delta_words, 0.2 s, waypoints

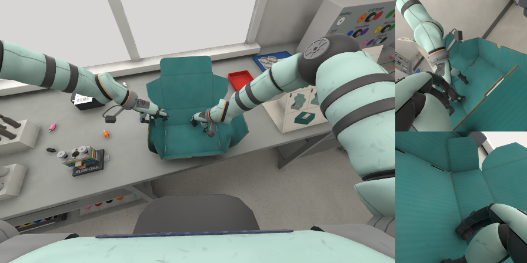R 11 583 390, 0 100 1, -78 0 63, 41, tips 13 13 104, 18 66 105, 4 66 105. L -157 476 343, 8 100 1, -99 8 -10, 32, tips 12 -9 91, 13 -70 92, 5 -37 63. Base. Head -1 55. Camera 598, 0 85 53, 100 0 0

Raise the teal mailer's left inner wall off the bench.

R right 1 down 13 near 2 tipaway 0 open 1t507502500i499503501m499499501 L right 32 up 5 near 6 tipright 4t500500500i500500500m500500500 B500500500
